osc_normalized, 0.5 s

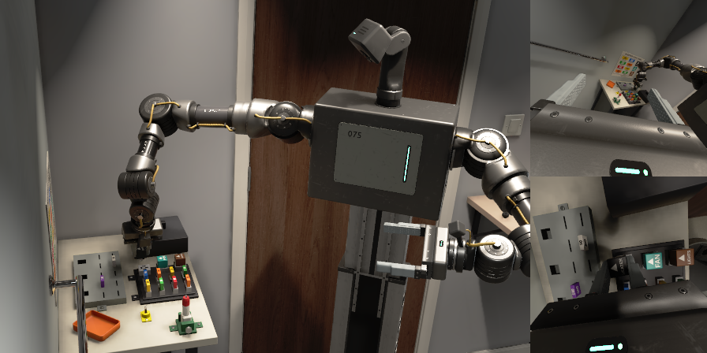R 199 -658 87, -28 -25 -93, -65 76 0, 29. L 524 95 451, 6 -100 -7, -97 -8 23, 110. Base. Camera 1714 219 1108, -87 -28 -40, -33 94 5

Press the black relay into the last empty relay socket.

[-0.007, 0.038, -0.115, 0.007, 0.011, -0.086, 1.00, 0.000, 0.000, 0.000, 0.000, 0.000, 0.000, -1.00, 0.000, 0.000, 0.000]
